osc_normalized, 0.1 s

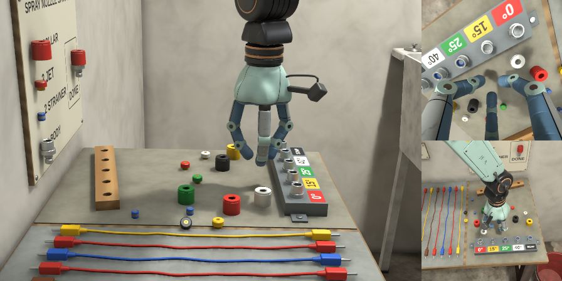R 321 -251 65, -1 0 -100, 73 68 -1, 24, tips 0 -20 147, 17 10 146, -17 10 146. Camera 229 575 373, 19 -92 -33, -98 -21 2

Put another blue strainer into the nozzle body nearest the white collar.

[0.110, 0.098, -0.019, -0.001, 0.002, 0.044, 0.66, 0.000, 0.000, 0.000, 0.000, 0.000, 0.000, 0.000, 0.000, 0.000]
